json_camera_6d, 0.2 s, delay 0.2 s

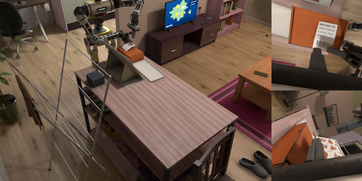R -50 -484 2301, 52 54 -66, -7 -75 -66, 0. L -23 -513 2211, -10 82 56, -59 -50 63, 0. Base. Camera 2058, -1 -78 -63
{"right": {"position": [-0.050, -0.484, 2.301], "rotation": [0.852, -0.387, 0.351, -0.069, -0.749, -0.660], "gripper": 0.000}, "left": {"position": [-0.023, -0.513, 2.211], "rotation": [-0.803, 0.265, -0.534, -0.587, -0.504, 0.633], "gripper": 0.000}, "base": [0.000, 0.000, 0.000]}

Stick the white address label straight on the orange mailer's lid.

{"right": {"position": [-0.053, -0.466, 2.312], "rotation": [0.849, -0.424, 0.316, -0.109, -0.724, -0.681], "gripper": 0.000}, "left": {"position": [-0.081, -0.464, 2.227], "rotation": [-0.809, 0.346, -0.475, -0.588, -0.505, 0.633], "gripper": 0.000}, "base": [0.000, 0.000, 0.000]}
